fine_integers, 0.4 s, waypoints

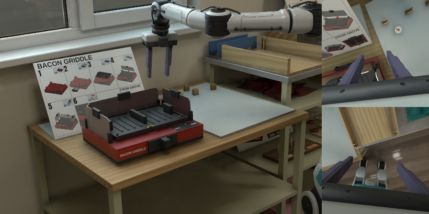R 440 9 457, 0 0 -100, 0 -100 0, 128. L 417 694 185, 12 7 -99, 19 -98 -4, 65. Base. Camera -1424 1049 698, 93 -18 -33, -21 -98 -4
44038,906,45687,-31412,-3,-7,12800,41668,69379,18548,-30664,-2832,-1875,6513,0,0,0

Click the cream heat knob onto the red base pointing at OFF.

44030,920,45690,-31411,0,-1,12800,48330,62897,13770,-31297,4080,-3309,6513,-7,2,1
